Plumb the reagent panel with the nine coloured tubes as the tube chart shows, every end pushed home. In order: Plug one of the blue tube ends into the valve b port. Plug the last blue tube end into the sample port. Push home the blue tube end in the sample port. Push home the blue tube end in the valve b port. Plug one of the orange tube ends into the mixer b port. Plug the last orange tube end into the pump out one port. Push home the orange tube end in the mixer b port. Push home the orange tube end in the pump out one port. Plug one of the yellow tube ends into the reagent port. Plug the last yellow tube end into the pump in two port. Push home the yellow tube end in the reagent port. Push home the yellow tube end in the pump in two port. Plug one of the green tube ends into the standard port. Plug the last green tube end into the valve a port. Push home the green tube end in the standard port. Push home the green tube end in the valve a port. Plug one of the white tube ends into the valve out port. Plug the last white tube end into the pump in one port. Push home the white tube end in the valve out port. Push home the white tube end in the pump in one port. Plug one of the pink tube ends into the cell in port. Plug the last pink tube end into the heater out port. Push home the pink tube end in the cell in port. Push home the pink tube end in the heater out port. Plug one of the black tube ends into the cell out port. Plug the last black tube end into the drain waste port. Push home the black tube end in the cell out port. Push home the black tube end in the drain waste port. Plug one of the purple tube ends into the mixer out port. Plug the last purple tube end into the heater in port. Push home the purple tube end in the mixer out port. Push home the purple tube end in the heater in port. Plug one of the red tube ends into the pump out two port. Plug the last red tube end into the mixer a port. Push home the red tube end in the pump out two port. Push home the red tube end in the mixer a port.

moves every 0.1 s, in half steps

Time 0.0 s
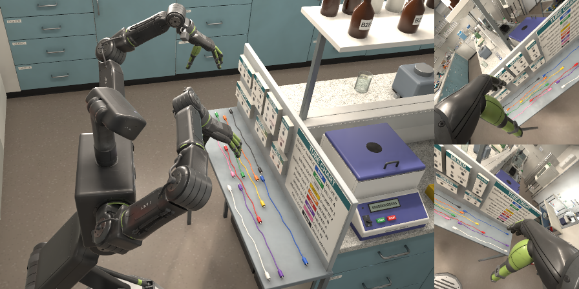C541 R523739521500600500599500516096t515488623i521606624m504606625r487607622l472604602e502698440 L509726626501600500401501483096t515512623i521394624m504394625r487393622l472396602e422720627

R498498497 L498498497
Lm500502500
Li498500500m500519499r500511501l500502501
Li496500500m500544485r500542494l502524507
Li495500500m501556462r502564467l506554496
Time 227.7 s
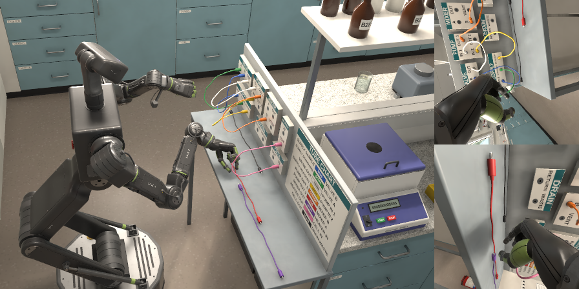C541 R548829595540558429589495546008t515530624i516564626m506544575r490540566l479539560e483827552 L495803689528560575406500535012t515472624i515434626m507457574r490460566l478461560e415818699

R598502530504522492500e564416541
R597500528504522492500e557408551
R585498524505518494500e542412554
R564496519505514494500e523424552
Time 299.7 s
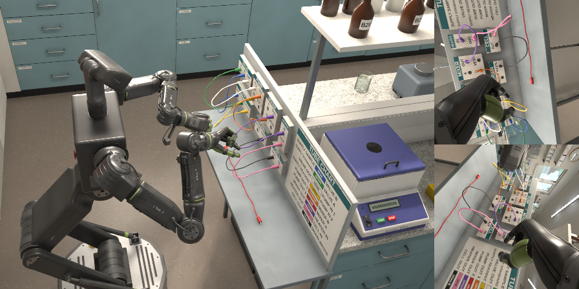C541 R543775556586550488514500599012t515528624i515566625m507543574r490540566l478540559e503809497 L514803629528559575406500535011t515472624i515435626m506457574r490460566l479461559e468781676

R505576422504540509500
R506578423503540508500e437550451
R506576423501540509500e436546456
R506574423501538509500e435538458
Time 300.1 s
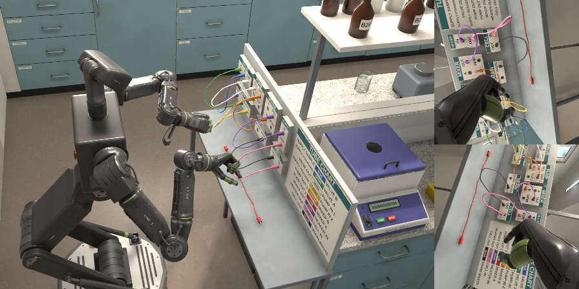C541 R544792538576556466542499591012t515528624i515566625m507543574r490540566l478540559e489819486 L514803629528559575406500535011t515472624i515435626m506457574r490460566l479461559e468781676

R507566432503534508500
R504554446502528506500
R501528470499516503500
R499508491
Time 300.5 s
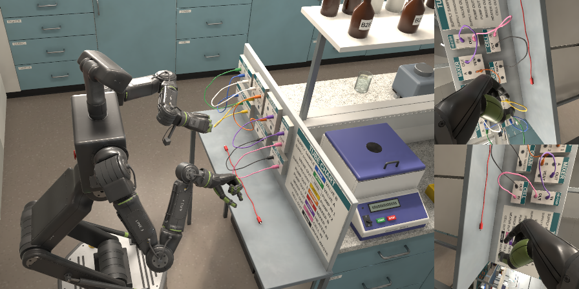C541 R544803526565559453559500581012t515528624i515566625m507543574r490540566l478540559e479824480 L514802629528559575406500535011t515472624i515435626m506457574r490460566l479461559e468781676

hold
hold
R497496502500500500500
hold
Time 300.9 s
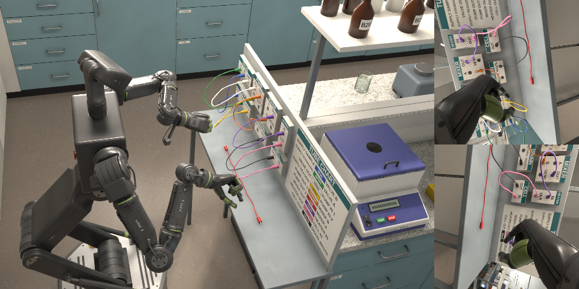C541 R544803526565559452559500581012t515528624i515566625m507543574r490540566l478540559e479824480 L514803629528559575406500535011t515472624i515435626m506457574r490460566l479461559e468781676

hold
hold
hold
R508526504500516500500 L504524502500490500500e508486494
R521554510500532500500 L512552504500480500500e518480483
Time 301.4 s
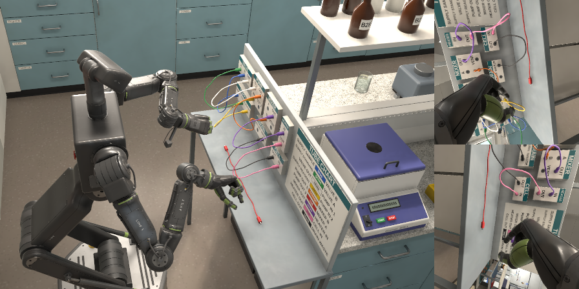C541 R546807527561559447565500576012t515528624i515566625m507543574r490540566l478540559e479825482 L514806629525559577405500530011t515472624i515435626m506457574r490460566l479461559e469780675

R537568516500542500500 L518576505500472500500e527480469
R551564521502546499500 L523586506499466498500e531494460
R568544529501542497500 L536578510499462498500e530508452
R583522533501538497500 L549566515499460498500e527524450
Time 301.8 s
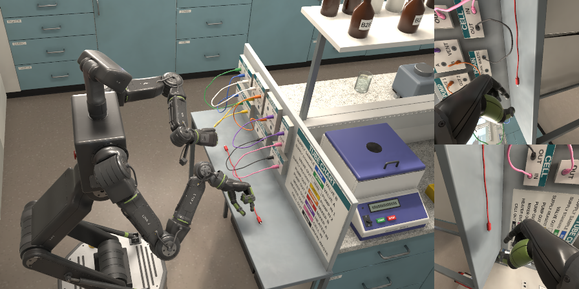C541 R558819530542559431586499552012t515528624i515566625m507543574r490540566l478540559e482830496 L521824631504559580400500505011t515472624i515435626m506457574r490460566l479461559e475779667

R582506528501530497500 L568544519499458498500
R570498525501522497500 L581526522501456497500
R539496514501512497500 L578512522499462496500
L564506519499470496500
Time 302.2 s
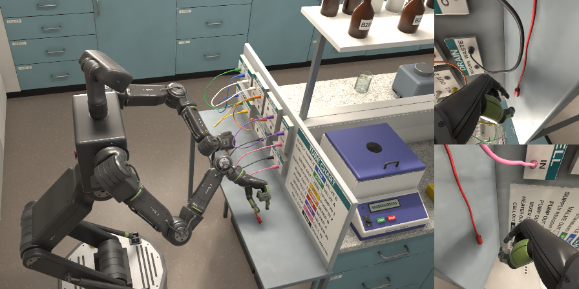C541 R570820534532559426592498538012t515528624i515566625m507543574r490540566l478540559e491826510 L536830636481560578403502475011t515472624i515435626m506457574r490460566l479461559e480784656

R497496499 L535500512499484498500
L509498503
hold
hold
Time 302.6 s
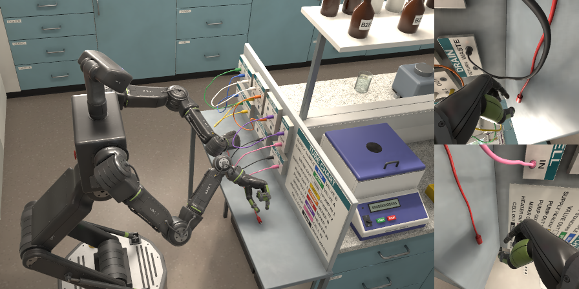C541 R570820534533559426592498539012t515528624i515566625m507543574r490540566l478540559e491827510 L539830636477560577405502470011t515472624i515435626m506457574r490460566l479461559e482784652

hold
hold
hold
R497518502500506500500 L499508496
R496540505501512502500 L502518492497504499500
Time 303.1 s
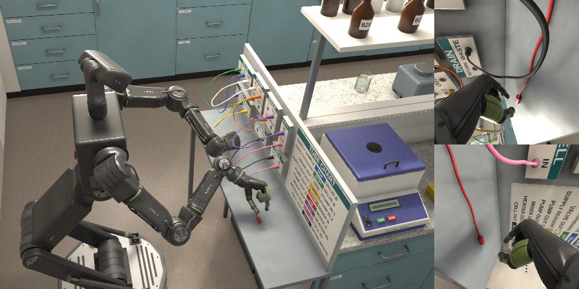C541 R569823534530559425593498536012t515528624i515566625m507543574r490540566l478540559e491827510 L540831636478560577404502471011t515472624i515435626m506457574r490460566l479461559e482785651

R496554508499514503500 L502524492
R496554508498514501500 L499522498
R495546506500510500500 L497516499
R497534502 L498510501e501500497
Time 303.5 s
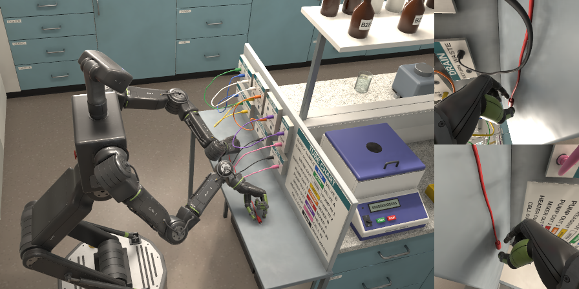C541 R569834535523559423596499528012t515528624i515566625m507543574r490540566l478540559e488830513 L540836635479561577404502472011t515472624i515435626m506457574r490460566l479461559e481787651

R498520501
R498512501
L497498499
R498500501
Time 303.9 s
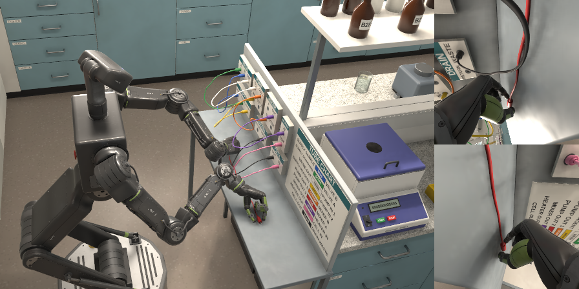C541 R569837536523559423596499528012t515528624i515566625m507543574r490540566l478540559e487831513 L540836635479561577404502472011t515472624i515435626m506457574r490460566l479461559e481787650

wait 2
Rt500505500i500495500 Lt500495500i501506500
hold
Rt500505500i500495500 Li501506500
Rt500505500i501494500 Lt500496500i500506500
